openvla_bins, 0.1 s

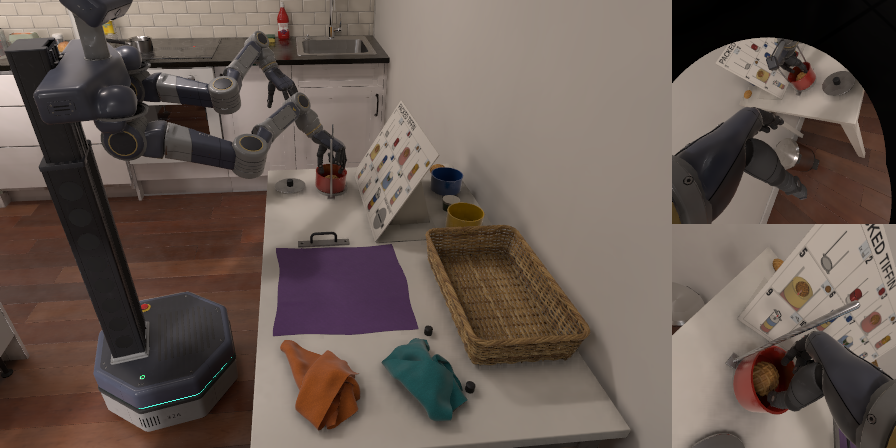R -11 -178 1520, -1 92 40, 100 2 -2, 31, tips 15 11 125, 15 71 125, 6 44 71, -10 40 63, -21 39 57. L -199 -421 1680, 0 83 55, -80 -33 50, 96, tips 15 12 123, 21 -106 124, 4 -106 125, -13 -107 122, -28 -104 102. Base. Camera 1604, 0 -83 -55

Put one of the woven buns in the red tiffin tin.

122 121 124 128 128 128 103 128 128 128 128 128 128 128 128 128 128 128 128 128 128 128 128 128 128 128 128 128 255 128 128 128 128 128 128 128 128 128 128 128 128 128 128 128 128 128 128
